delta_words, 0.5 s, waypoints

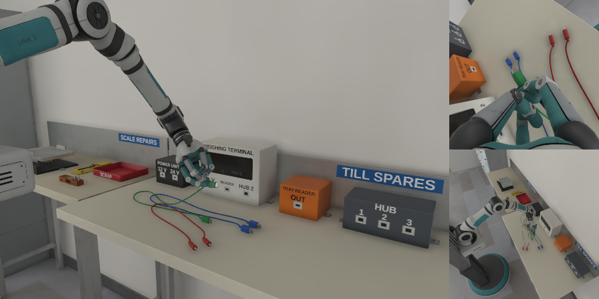R -51 316 977, 49 74 -45, -55 67 50, 17, tips 0 30 95, -4 2 129, 7 3 140, -11 5 145, 16 6 112. Base. Camera 438, 0 21 98, 100 0 0

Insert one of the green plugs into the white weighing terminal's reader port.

R down 23 away 1 close 14t500498506i487504484m483493488r513495494l503500497
